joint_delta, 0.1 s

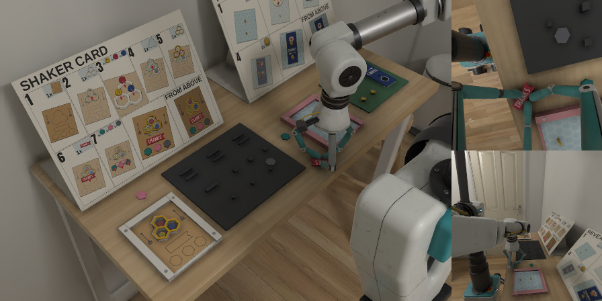R joints 119 61 -123 132 -91 73 -72, 354 -205 -16, 0 0 -100, 76 -65 0, 14, tips 0 -17 166, 9 7 164, -9 7 165. Torso joints 269. Camera -87 468 808, 54 -46 -71, -65 -76 0

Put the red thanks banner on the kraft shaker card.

R506501502501507505499487t500506496i497496499m503496499
